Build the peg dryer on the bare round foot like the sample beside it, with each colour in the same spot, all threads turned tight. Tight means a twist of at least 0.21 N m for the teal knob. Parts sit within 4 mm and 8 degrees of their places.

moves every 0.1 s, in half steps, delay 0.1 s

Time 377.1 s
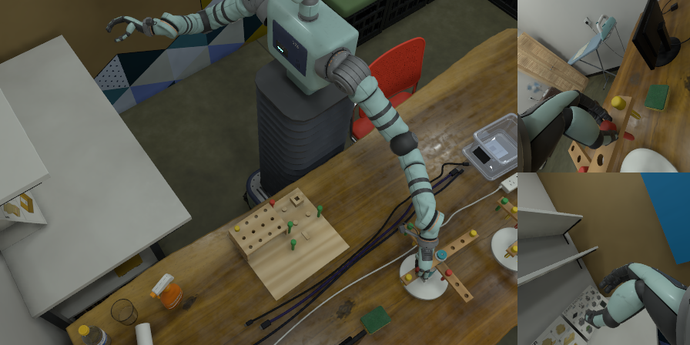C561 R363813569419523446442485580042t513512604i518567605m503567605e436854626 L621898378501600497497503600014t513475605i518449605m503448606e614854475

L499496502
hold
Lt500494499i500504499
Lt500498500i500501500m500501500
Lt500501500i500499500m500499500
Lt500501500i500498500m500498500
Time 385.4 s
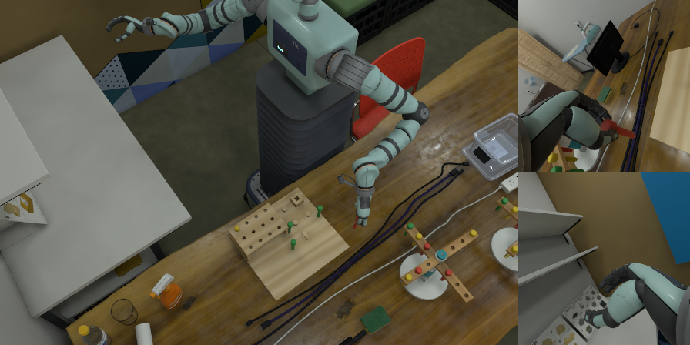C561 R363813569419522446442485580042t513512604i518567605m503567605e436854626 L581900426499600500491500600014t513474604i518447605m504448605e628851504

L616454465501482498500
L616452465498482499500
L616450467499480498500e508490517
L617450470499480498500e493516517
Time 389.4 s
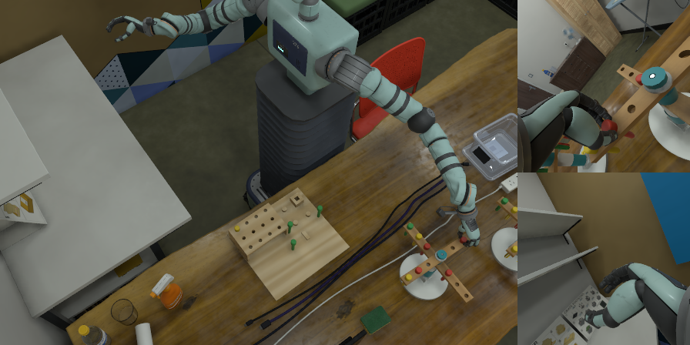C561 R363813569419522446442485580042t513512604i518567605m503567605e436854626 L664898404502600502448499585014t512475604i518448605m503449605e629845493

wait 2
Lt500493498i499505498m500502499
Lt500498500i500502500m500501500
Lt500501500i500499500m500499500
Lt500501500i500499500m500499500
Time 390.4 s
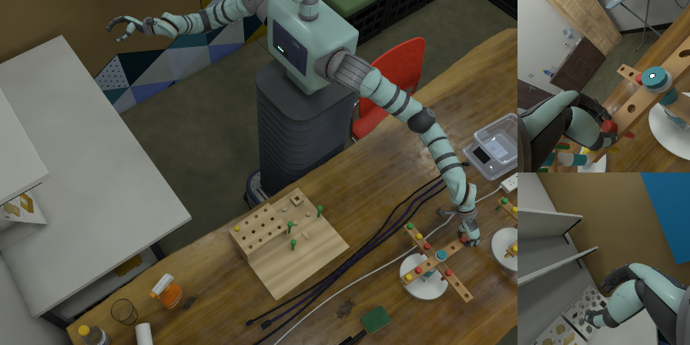C561 R363813569419522446442485580042t513512604i518567605m503567605e436854626 L664898404502600502447499585020t512478604i518445605m503446605e629846493

Lt501504500m500494500
hold
L498490501i500499500
L498466501
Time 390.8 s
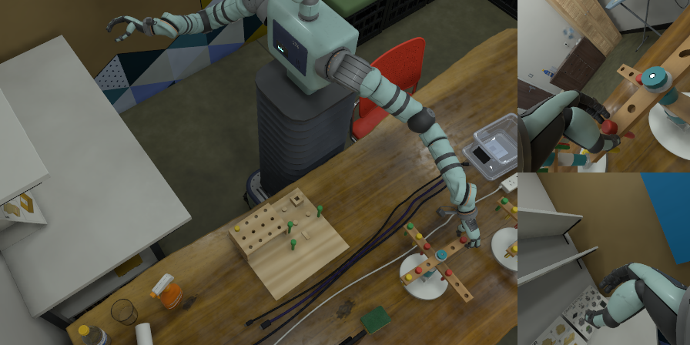C561 R363813569419522446442485580042t513512604i518567605m503567605e436854626 L664898404502600502447499585030t513482604i518440605m503439605e629846493

L493444502
L464450508500502500500
L431470515500506500500
L402498521500510500500
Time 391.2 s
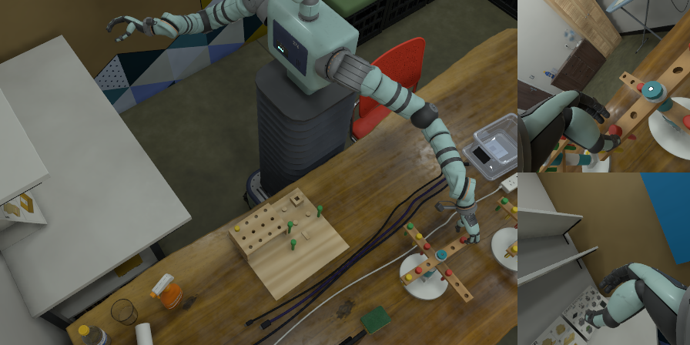C561 R363813569419522446442485580042t513512604i518567605m503567605e436854626 L659889405502600502449499586031t513482604i518439605m503439605e632843496

L382518526499512502500
L373528528499512502500
L373530528499512502500
L373530528499512502500
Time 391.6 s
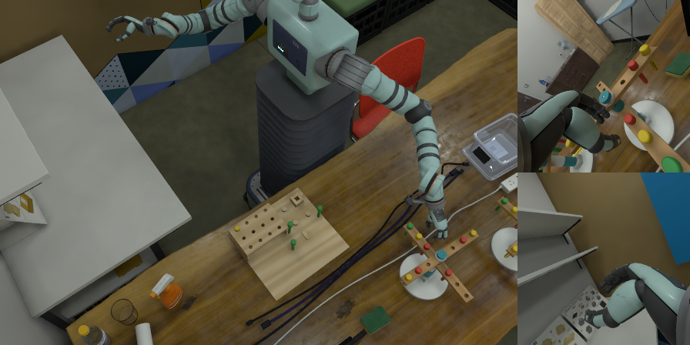C561 R363813569419522446442485580042t513512604i518567605m503567605e436854626 L634893411502600501456500590031t513482604i518439605m503439605e629849505

L373530528501512502500
L376528526501512502500
L375528528501512502500
L375530528499512502500
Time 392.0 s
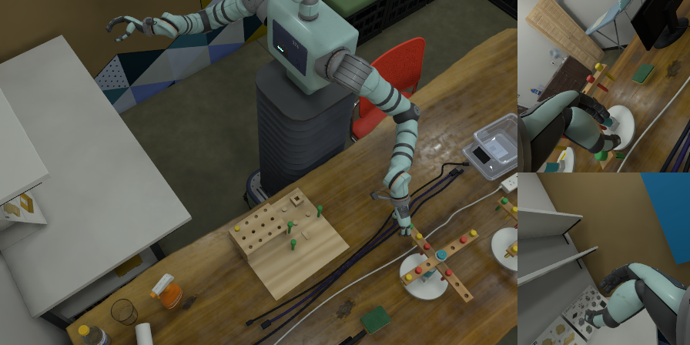C561 R363813569419523446442485580042t513512604i518567605m503567605e436854626 L607900417502600501464500593031t513482604i518439605m503439605e622859509

L376528526499512502500
L376528526501510502500
L378530527501510502500
L378528527499512502500
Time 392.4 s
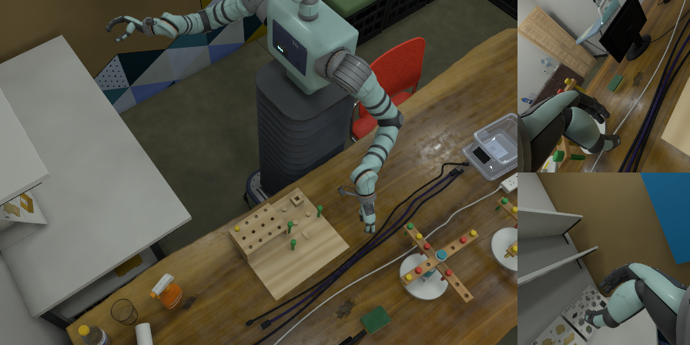C561 R363813569419523446442485580042t513512604i518567605m503567605e436854626 L579907423501600501471500596031t513482604i518439605m503439605e611869510

L378528527499512502500
L380528527499512502500
L380528527501512502500e442526491
L380528527501512502500e455516474
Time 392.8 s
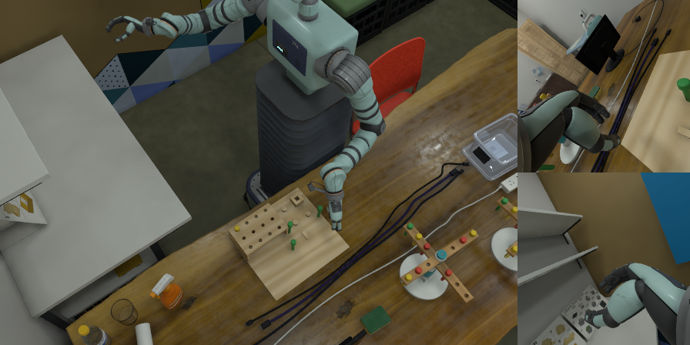C561 R363813569419523446442485580042t513512604i518567605m503567605e436854626 L552914430501600500480500598031t513482604i518439605m503439605e596877511

L380528527499512502500e455514470
L384526527499512502500e452512463
L393526525501510502500e449510468
L424526517502508501500e458508479
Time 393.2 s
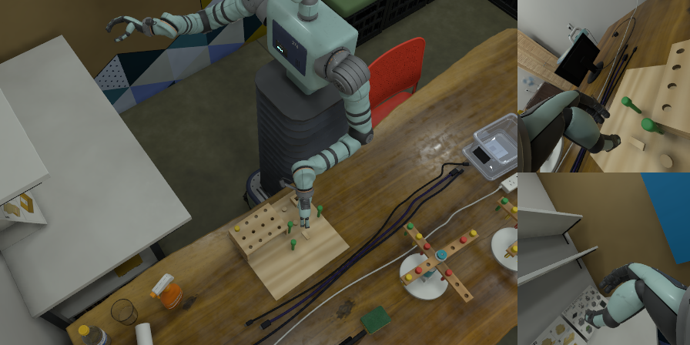C561 R363813569419523446442485580042t513512604i518567605m503567605e436854626 L526920436501600500489500599031t513482604i518439605m503439605e585881504

L457526510e476504491
L484516506499502502500
hold
hold
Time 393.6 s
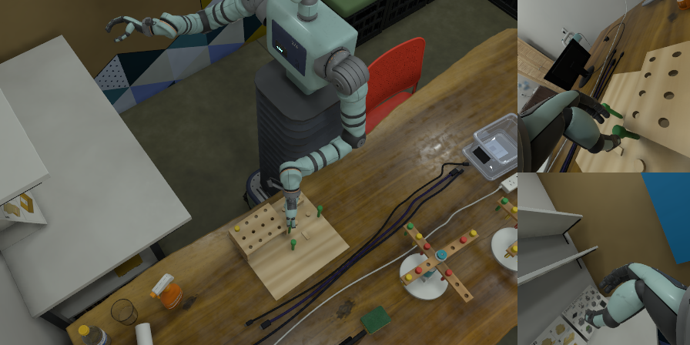C561 R362813569419523446442485580042t513512604i518567605m503567605e436854626 L517925438500600500491500600031t513482604i518439605m503439605e578882502

hold
hold
hold
hold
L504498499
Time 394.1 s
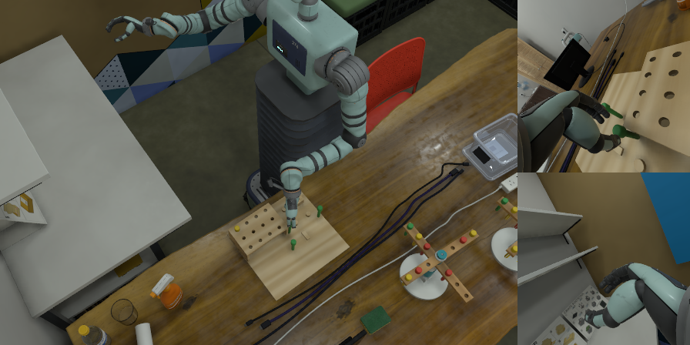C561 R363813569419523446442485580042t513512604i518567605m503567605e436854626 L517925438500600500491500600031t513482604i518439605m503439605e579882502

hold
hold
hold
L502516499
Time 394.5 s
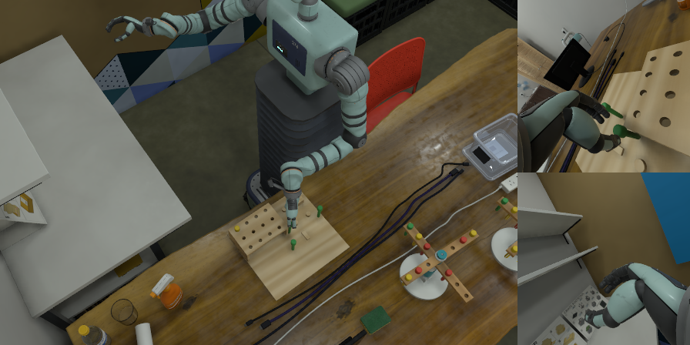C561 R363813569419523446442485580042t513512604i518567605m503567605e436854626 L518925438500600500491500600031t513482604i518439605m503439605e579882502

L503534497
L503536497
L502530499
L502518501
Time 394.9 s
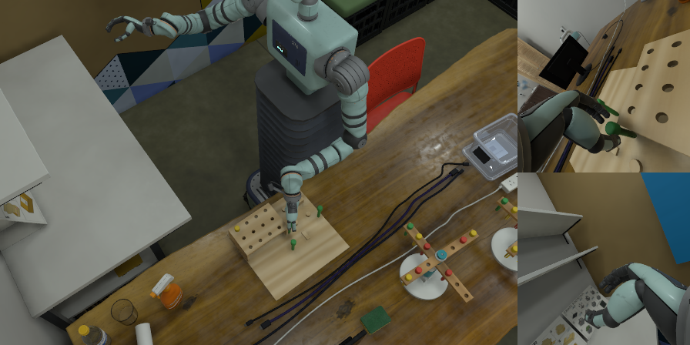C561 R362813569419523446442485580042t513512604i518567605m503567605e436854626 L518932437500600500491500600031t513482604i518439605m503439605e579882501

hold
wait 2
Lt500495500i500505500m500505500
Lt500489500i500511500m500511500
Lt500497500i500502500m500501500
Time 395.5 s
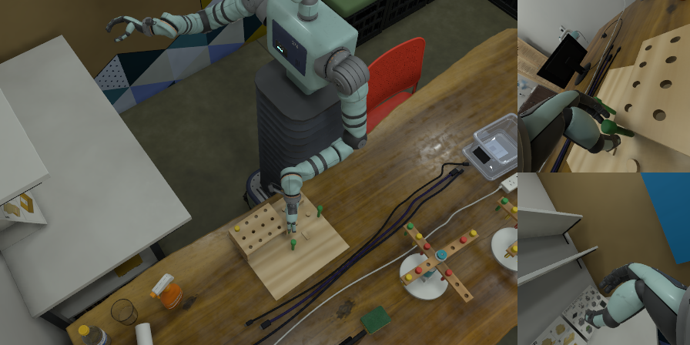C561 R363813569419523446442485580042t513512604i518567605m503567605e436854626 L518934437500600500491500600029t513482604i518440605m503440605e579882500

Lt500493499i499504499m500502500
Lt500498500i500504500m500503500
Lt500497500i500504500
Lt500498500i500503500m500505500
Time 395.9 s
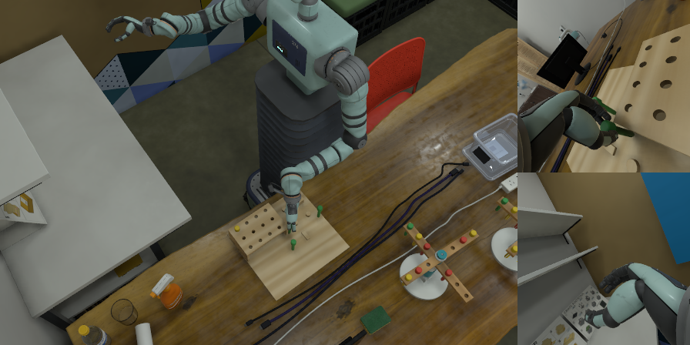C561 R363813569419523446442485580042t513512604i518567605m503567605e436854626 L518934437500600500491500600015t513474604i518448605m503446605e579882500

Li500500499m500500499
Lt501493498i500502499m501500499
Lt501489496i500504498m501502498
L502484499t501491497
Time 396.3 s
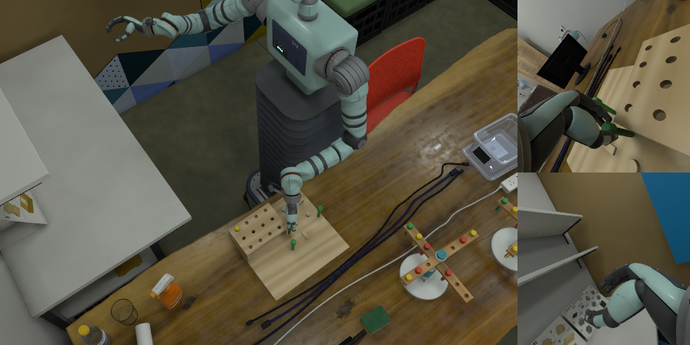C561 R363813569419523446442485580042t513512604i518567605m503567605e436854626 L518934437500600500491500600014t513474604i518449605m503446605e579882500

L504460499t500495499i499504499m500504499
L518438495e512498503
L538426484500498500500e523494498
L563430470500496500500t500493498
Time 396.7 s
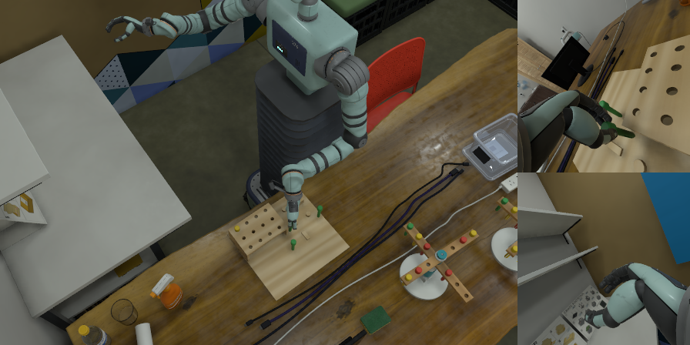C561 R362813569419523446442485580042t513512604i518567605m503567605e436854626 L519926437500600500491500600012t513473604i518450604m503446605e580881501

L588444461500496500500t500491498i500504499
L601454454500494500500t500491497m500504498
L608456452500494500500t500491497i500505498m500505498e565474486
L608456450500494500500e568468480
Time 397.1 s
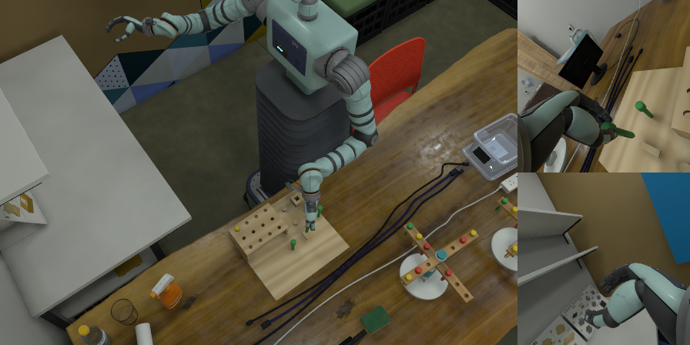C561 R363813569419523446442485580042t513512604i518567605m503567605e436854626 L536913429500600500488500599012t513472604i518450605m503446605e590879500

L606456450i500505499
L606458452501496498500
L607458454499494498500
L607458454498494499500
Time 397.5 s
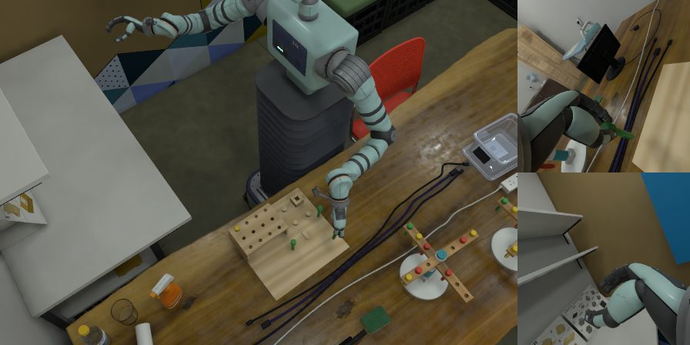C561 R363813569419523446442485580042t513512604i518567605m503567605e436854626 L560904417500600501485499599011t513472604i518451605m503446605e605871496

L606456452500494500500e555454483
L606456452500494500500
L606456452498494499500
L606458452499494498500
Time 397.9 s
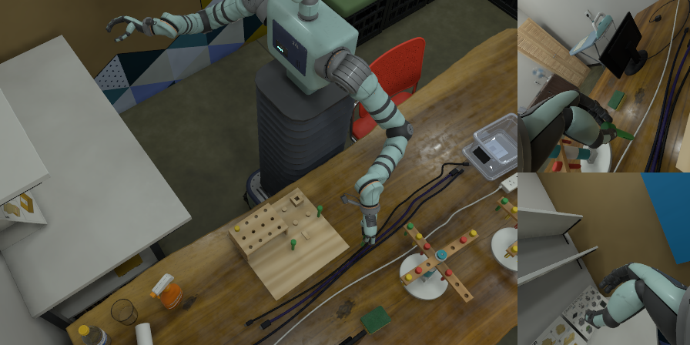C561 R363813569419523446442485580042t513512604i518567605m503567605e436854626 L583895406499600501481499598011t513472604i518451605m503446605e616861493

L605458454501494498500
L605456454500494500500
L605456454498494499500
L603458453499494498500
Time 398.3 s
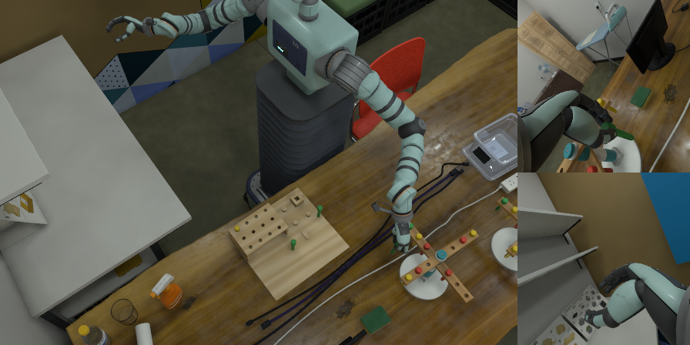C561 R363813569419522446442485580042t513512604i518567605m503567605e436854626 L606886395499600501477499597011t513472604i518451605m503446605e623852488

L598460456499496498500
L582470463499496498500
L552488478
L526500491
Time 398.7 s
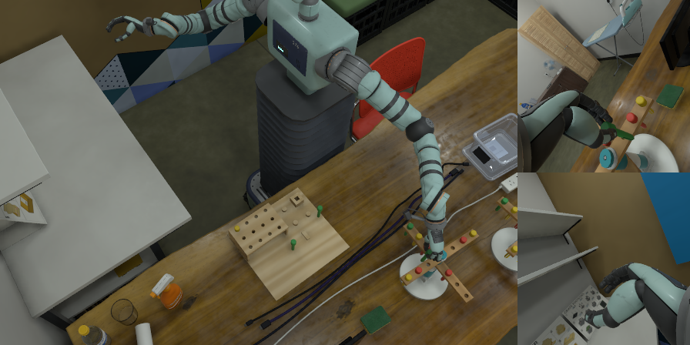C561 R363813569419522446442485580042t513512604i518567605m503567605e436854626 L629879385499600500473499596011t513472604i518451605m503446605e626842480

L509500498t501493498i499503498
Lt500495499i499501499m501504499
hold
hold
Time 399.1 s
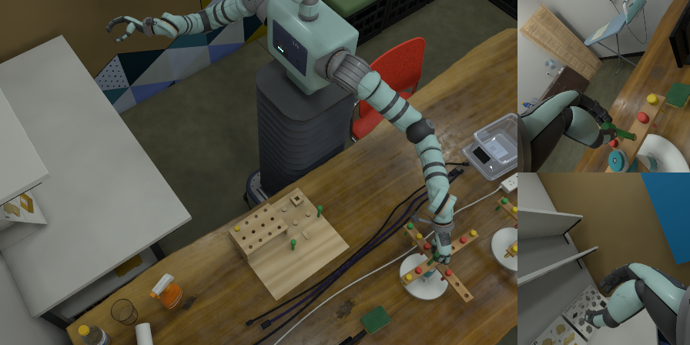C561 R363813569419523446442485580042t513512604i518567605m503567605e436854626 L631879384500600500473500596012t513472604i518451604m503446605e625842479

hold
hold
L497496503
hold
hold
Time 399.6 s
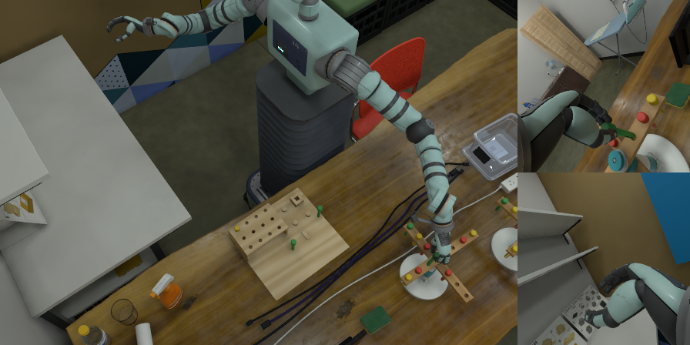C561 R363813569419523446442485580042t513512604i518567605m503567605e436854626 L631879384500600500473500596012t513473604i517450604m504446606e625842480

hold
L496498499501498496500
L495500496505498491500
L495500496505500489500
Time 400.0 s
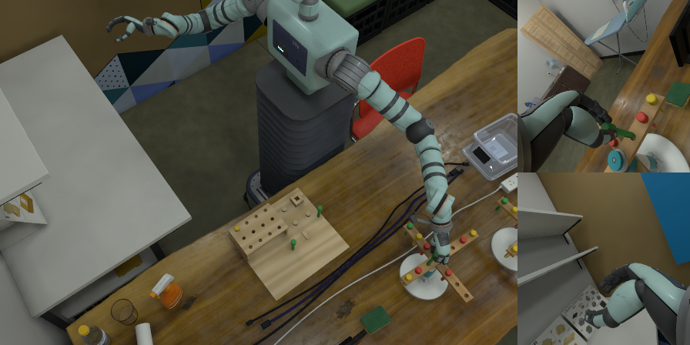C561 R363813569419522446442485580042t513512604i518567605m503567605e436854626 L630880384504600502472499596012t513473604i517450604m504446606e625842479

L494498498505500491500
L494504500
L498514501501500498500
L499530502
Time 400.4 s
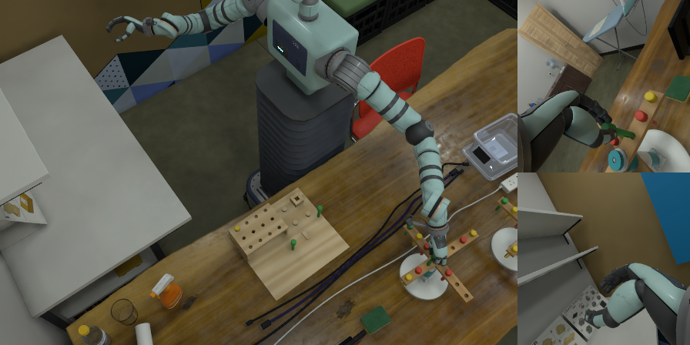C561 R363813569419523446442485580042t513512604i518567605m503567605e436854626 L629881383508600504472498596012t513473604i517450604m504446606e624842477

L499544502
L501554502
L499558502
L500544500
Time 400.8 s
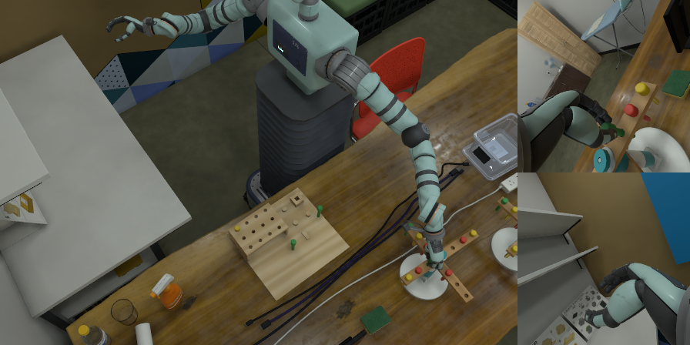C561 R363813569419523446442485580042t513512604i518567605m503567605e436854626 L629892383508600504472498596012t513473604i517450604m504446606e622846478

L499528502
L499512504
hold
Lt501493498m500505498
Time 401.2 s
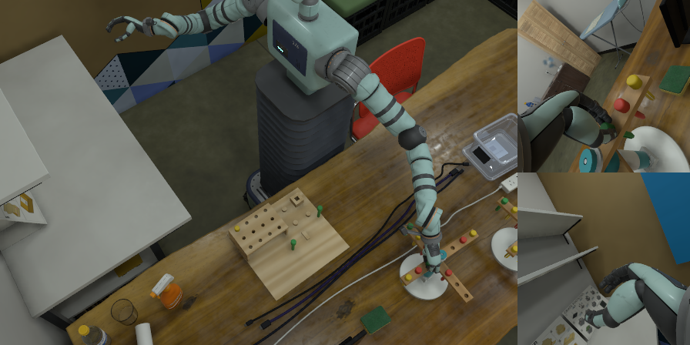C561 R363813569419523446442485580042t513512604i518567605m503567605e436854626 L629898383508600504472498596011t513472604i517451604m504446606e620848477

Lt501492498i500502500m500506498
Lt500495499i500501500m500504499
Lt500499500m500501500
Lt500501500i500499500m500499500
Lt500502500i500498500m500498500
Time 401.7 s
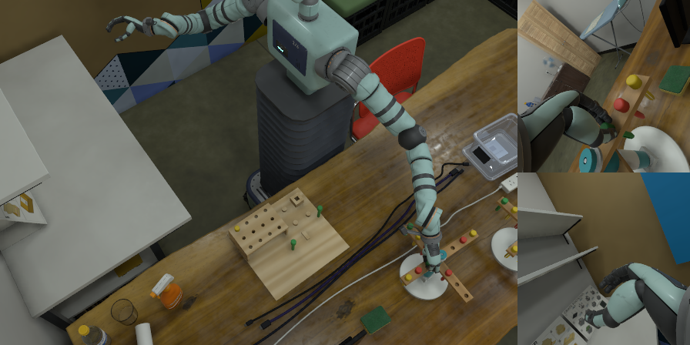C561 R363813569419523446442485580042t513512604i518567605m503567605e436854626 L629898383508600504472498596011t513472604i517451605m503446606e620848477

Lt500502500i500497500m500498500
L500496500t500503500i500497500m500497500
Lt500506500i500494500m500495500
Lt500507500i500492501
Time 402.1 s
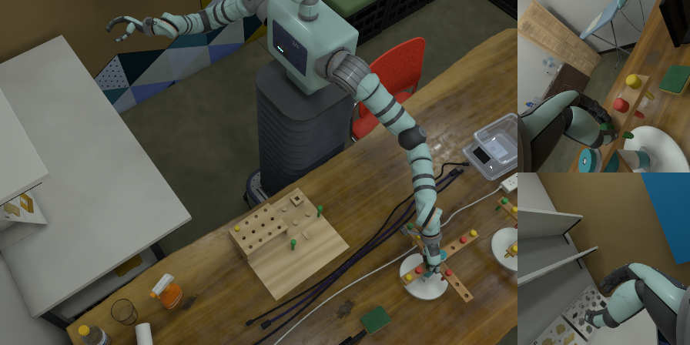C561 R363813569419523446442485580042t513512604i518567605m503567605e436854626 L629898383508600504472498596016t513475604i517448604m503443606e620848477

Li500493501
Lt499504500
Li500497500
hold
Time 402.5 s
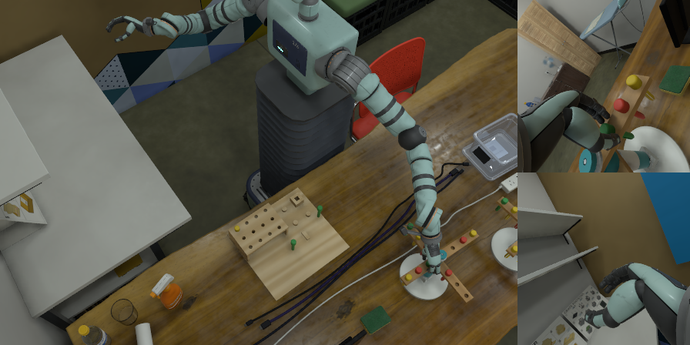C561 R363813569419523446442485580042t513512604i518567605m503567605e436854626 L629898383508600504472498596030t513482604i517440605m503439606e620848477

L499492502t500501500
L498466501
L493444504500502500500
L470454525500512500500
L444480550499522502500
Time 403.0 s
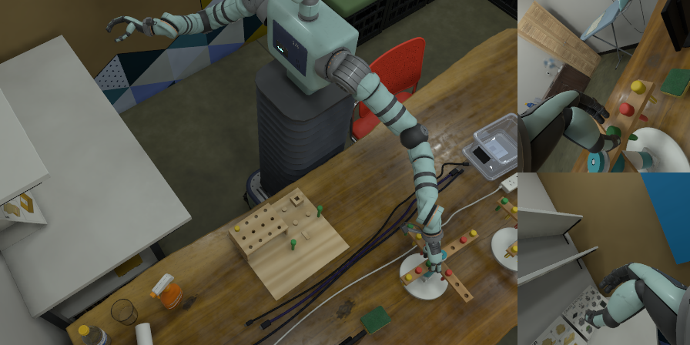C561 R363813569419523446442485580042t513512604i518567605m503567605e436854626 L629892383508600504473498596031t513482604i517439605m503439606e622846478

L424508569499530502500
L412530581501534504500
L406540585501536504500
L404542585501538504500
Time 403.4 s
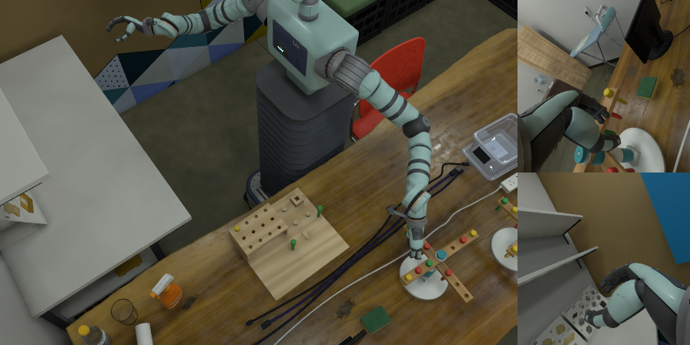C561 R363813569419523446442485580042t513512604i518567605m503567605e436854626 L613893397508600502493499600031t513482604i517439605m503439606e626850491

L403544584501538504500
L404544585501538504500
L404544585501538504500
L404542585502538507500e485522550
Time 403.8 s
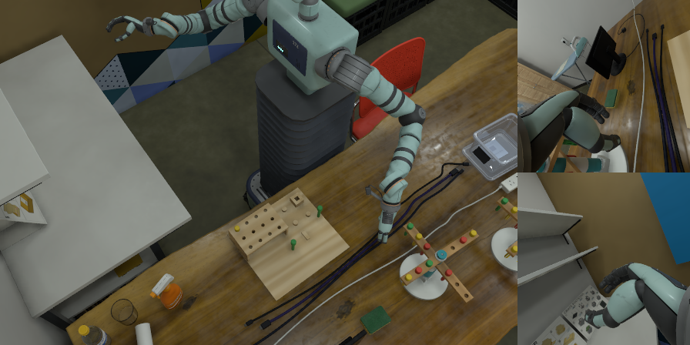C561 R363813569419523446442485580042t513512604i518567605m503567605e436854626 L593902415506600500521499598031t513482604i517439605m503439606e625855505

L405542583503538505500e483520545
L403544582503538505500
L403544584503538505500
L404544585503538505500
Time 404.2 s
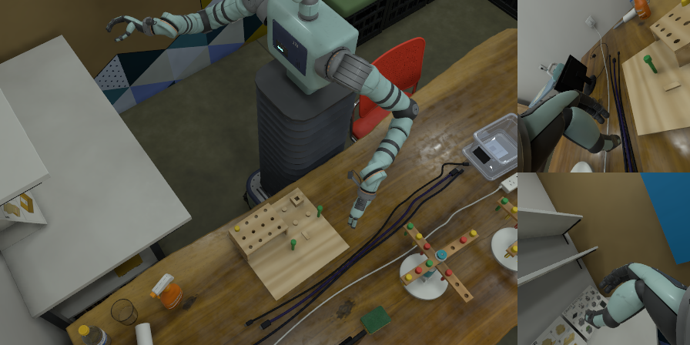C561 R363813570419522446442485580042t513512604i518567605m503567605e436853626 L573912433503600499547499588031t513482604i517439605m503439606e622859515

L408540581501536504500
L412540574501534504500
L434538556503526503500
L463532533503516503500
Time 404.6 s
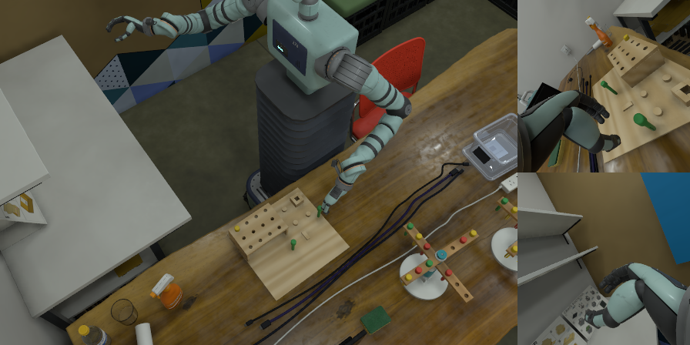C561 R363813570419523446442485580042t513512604i518567605m503567605e436853626 L553921451501600499569500573031t513482604i517439605m503439606e617863520

L485518514
hold
L500498500500500500500
hold
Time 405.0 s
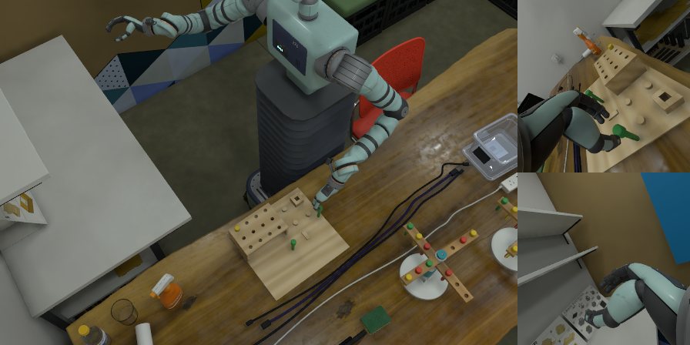C561 R363813569419523446442485580042t513512604i518567605m503567605e436853626 L548926455500600500574500568031t513482604i517439605m503439606e616864520

L500498500
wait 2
L501498498
L503498497
hold
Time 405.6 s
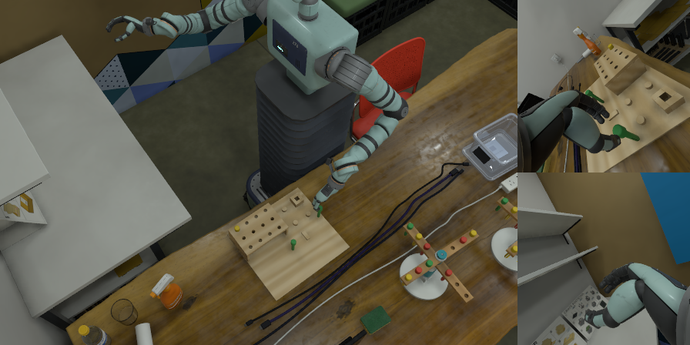C561 R363813570419523446442485580042t513512604i518567605m503567605e436853626 L548926455500600500573500568031t513482604i517439605m503439606e616864520

hold
L500498500
hold
L498504499
L497512497
L497518497
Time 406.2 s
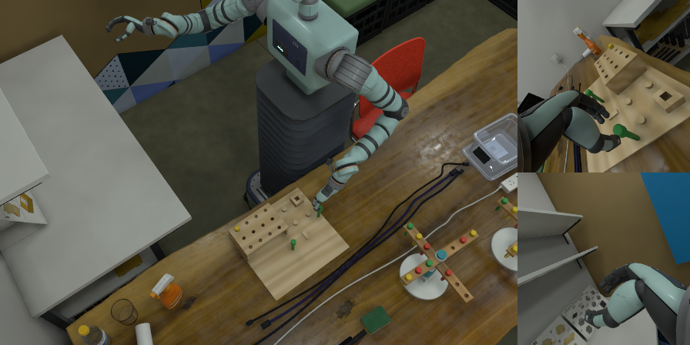C561 R363813570419523446442485580042t513512604i518567605m503567605e436853626 L548927455500600500573500568031t513482604i517439605m503439606e616865519

L496524499
L498528499
L501528498
L500520500
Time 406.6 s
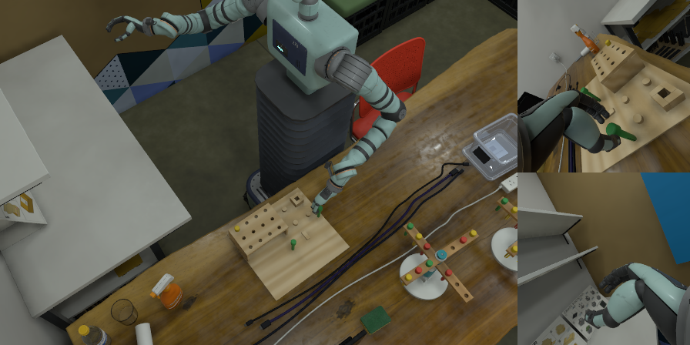C561 R363813570419523446442485580042t513512604i518567605m503567605e436853626 L547932454500600500574500568031t513482604i517439605m503439606e614866519

hold
L502500501
hold
hold
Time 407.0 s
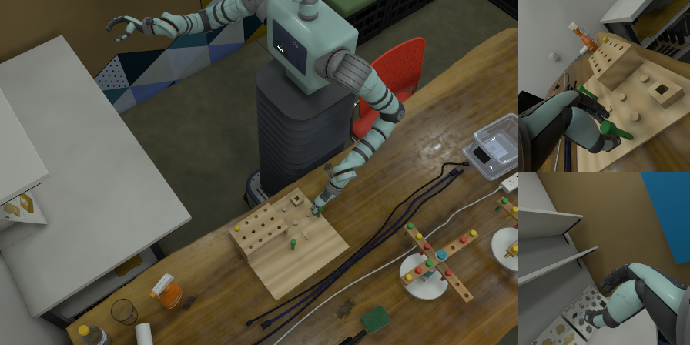C561 R363813570419523446442485580042t513512604i518567605m503567605e436853626 L547935454500600500573500568031t513482604i517439605m503439606e613867518

Lt500495500i500505500m500506499
Lt500489500i500511500
Lm500506500
Lt500496500i500505500m500505500
Lt500501500m500505500
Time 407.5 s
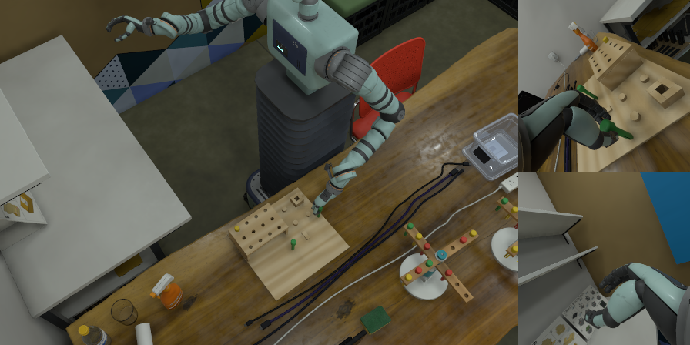C561 R363813570419523446442485580042t513512604i518567605m503567605e436853626 L547935454500600500573500568016t513474605i517448606m503445605e613867518

Lt500498499i500502499m500501499
Lt501492498i500505499
Li500504499
L502482499t500494499
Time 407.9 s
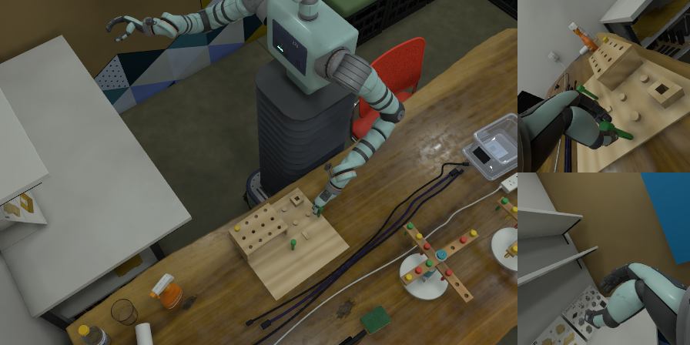C561 R363813570419523446442485580042t513512604i518567605m503567605e436853626 L547935454500600500573500568015t513475604i518449605m503446605e613867518

L505456497m500502500e511492505
L519434491500496500500t500494498i500505498m500503499e521484506
L542420479500488500500e532472505
L566420465500480500500t500494498m501504498
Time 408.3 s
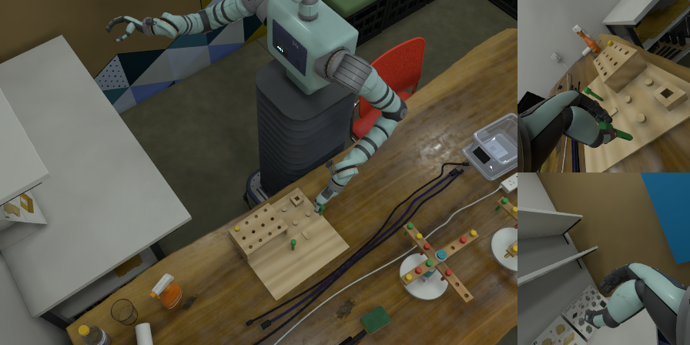C561 R363813569419523446442485580042t513512604i518567605m503567605e436854626 L549927453500600500573500569012t513472604i518451605m503445605e616865519

L591432454500472500500t500493498m501505498
L605442447500468500500
L608444444500468500500
L608444444500468500500t500493498i500502500
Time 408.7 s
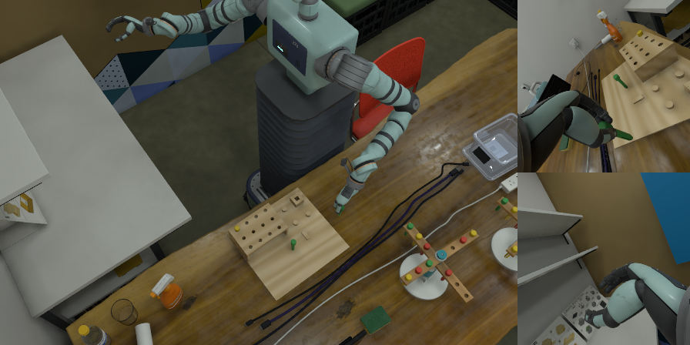C561 R363813570419522446442485580042t513512604i518567605m503567605e436853626 L567912444500600500558500581010t513471604i518452604m504445605e625855519

L606444445500468500500e531458494
L606444445498468499500e525462493
L607444446499468498500e525460486
L606444445499468498500e514478487
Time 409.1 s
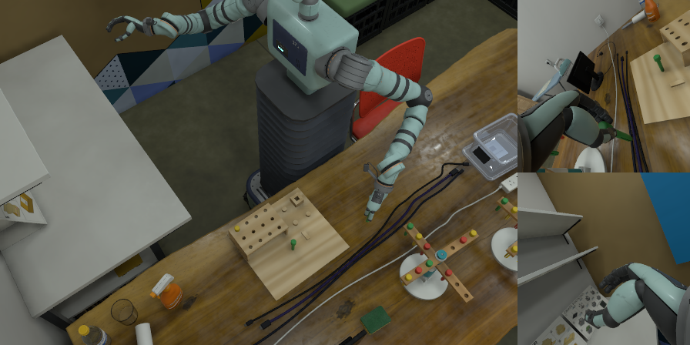C561 R363813569419522446442485580042t513512604i518567605m503567605e436854626 L590900431499600500537500593010t513471604i518453604m504445605e633845517

L606444445499468498500t499494498i499503498m500506498e498506487
L606444445500468500500i499503499e496510478
L607444446500468500500e505490468
L606446445499468498500t501496499i500501500m500501500e512474460
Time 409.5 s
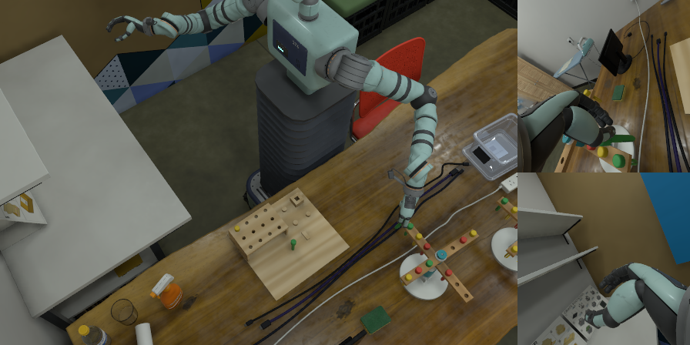C561 R363813570419522446442485580042t513512604i518567605m503567605e436854626 L614888419499600500514500599002t513467602i517456603m504449604e634843513

L606444445499468496500e503486453
L605446447501468498500t500507502i501495502m500496502e499490446
L605448447501468498500t500503501i500497501m500498501e501478440
L593466452499470498500t500506502i500495501m500499501
